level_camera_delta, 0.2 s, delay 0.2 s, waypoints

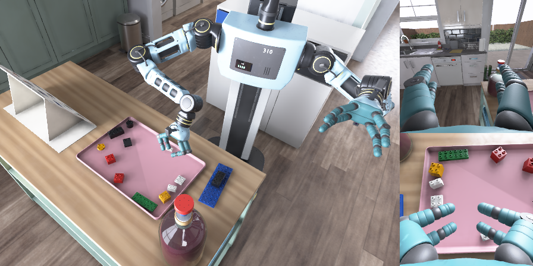R -66 811 614, -35 82 -46, -80 0 60, 32, tips 19 -24 109, 19 24 109, -19 24 109, -19 -24 109. L 399 446 419, -59 7 -80, -80 6 60, 112, tips 19 66 131, 19 -66 131, -19 -66 131, -19 66 131. Base. Camera 1660, 5 74 67, 100 -6 0

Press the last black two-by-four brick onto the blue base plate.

R395500552499514501500t500500500i500500500m500500500r500500500 L500500500500500500500 B500500500
